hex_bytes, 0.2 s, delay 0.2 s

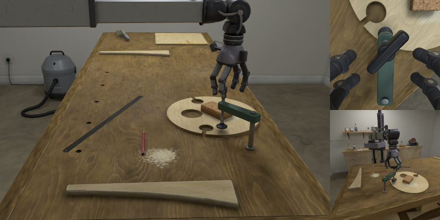R 209 390 1044, 0 100 0, 76 0 64, 71, tips 18 -44 147, 18 44 147, -18 44 146, -18 -44 147. Camera 559, 0 41 91, 100 -1 0

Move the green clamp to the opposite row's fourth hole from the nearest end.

7307FC80880080080085B8007ED8008008088008007FC8008007F9800
